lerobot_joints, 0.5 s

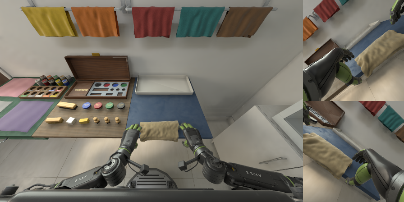R joints 7 63 -67 141 -38 -64 88, 329 -170 855, 44 10 -89, 88 13 45, 68, tips 15 5 124, 21 88 125, 4 88 125, -13 89 122, -27 89 109. L joints 0 39 -63 138 -38 -70 65, 320 74 855, 44 -11 -89, -87 18 -45, 76, tips 15 -1 124, 21 -92 125, 4 -92 125, -13 -93 122, -27 -92 108. Torso joints 439. Base. Head 0 49. Camera 98 -1 1405, 66 0 -75, 0 -100 0
{"right_j1.pos": 7.3, "right_j2.pos": 62.7, "right_j3.pos": -67.5, "right_j4.pos": 140.8, "right_j5.pos": -37.5, "right_j6.pos": -63.9, "right_j7.pos": 87.9, "right_grip.pos": 71, "right_thumb_x.pos": 14.5, "right_thumb_y.pos": 4.9, "right_thumb_z.pos": 124.0, "right_index_x.pos": 21.2, "right_index_y.pos": 88.1, "right_index_z.pos": 125.0, "right_middle_x.pos": 3.7, "right_middle_y.pos": 88.5, "right_middle_z.pos": 125.0, "right_ring_x.pos": -12.6, "right_ring_y.pos": 88.7, "right_ring_z.pos": 121.6, "right_little_x.pos": -27.1, "right_little_y.pos": 88.9, "right_little_z.pos": 109.3, "left_j1.pos": 0.4, "left_j2.pos": 38.5, "left_j3.pos": -62.9, "left_j4.pos": 138.2, "left_j5.pos": -38.4, "left_j6.pos": -69.6, "left_j7.pos": 64.8, "left_grip.pos": 79, "left_thumb_x.pos": 14.8, "left_thumb_y.pos": -1.4, "left_thumb_z.pos": 124.2, "left_index_x.pos": 21.3, "left_index_y.pos": -92.4, "left_index_z.pos": 125.2, "left_middle_x.pos": 4.0, "left_middle_y.pos": -91.9, "left_middle_z.pos": 125.3, "left_ring_x.pos": -12.7, "left_ring_y.pos": -92.7, "left_ring_z.pos": 122.0, "left_little_x.pos": -27.1, "left_little_y.pos": -91.6, "left_little_z.pos": 108.2, "t1.pos": 438.6, "forward.pos": 0.0, "left.pos": 0.0, "turn_left.pos": 0.0, "pan.pos": 0.1, "tilt.pos": 48.7}

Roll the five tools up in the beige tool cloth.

{"right_j1.pos": 22.8, "right_j2.pos": 57.2, "right_j3.pos": -62.9, "right_j4.pos": 139.4, "right_j5.pos": -4.1, "right_j6.pos": -72.9, "right_j7.pos": 77.3, "right_grip.pos": 71, "right_thumb_x.pos": 14.6, "right_thumb_y.pos": 4.9, "right_thumb_z.pos": 124.0, "right_index_x.pos": 21.2, "right_index_y.pos": 88.3, "right_index_z.pos": 125.0, "right_middle_x.pos": 3.7, "right_middle_y.pos": 88.7, "right_middle_z.pos": 125.1, "right_ring_x.pos": -12.6, "right_ring_y.pos": 88.9, "right_ring_z.pos": 121.6, "right_little_x.pos": -27.8, "right_little_y.pos": 90.7, "right_little_z.pos": 108.5, "left_j1.pos": 12.0, "left_j2.pos": 31.7, "left_j3.pos": -55.8, "left_j4.pos": 136.5, "left_j5.pos": -13.2, "left_j6.pos": -82.6, "left_j7.pos": 56.9, "left_grip.pos": 79, "left_thumb_x.pos": 15.0, "left_thumb_y.pos": -1.6, "left_thumb_z.pos": 124.0, "left_index_x.pos": 21.2, "left_index_y.pos": -92.2, "left_index_z.pos": 125.0, "left_middle_x.pos": 4.0, "left_middle_y.pos": -92.2, "left_middle_z.pos": 125.3, "left_ring_x.pos": -12.0, "left_ring_y.pos": -92.2, "left_ring_z.pos": 121.5, "left_little_x.pos": -27.1, "left_little_y.pos": -93.6, "left_little_z.pos": 107.5, "t1.pos": 438.8, "forward.pos": 0.1, "left.pos": 0.0, "turn_left.pos": 0.0, "pan.pos": 0.1, "tilt.pos": 48.7}
